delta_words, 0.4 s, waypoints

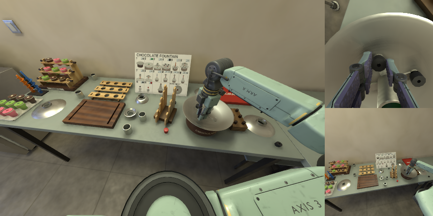R 201 423 373, 0 100 1, -34 -1 94, 23. Base. Camera 549, 0 71 70, 100 0 0

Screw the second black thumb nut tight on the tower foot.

R cw 53 close 8 B500500500
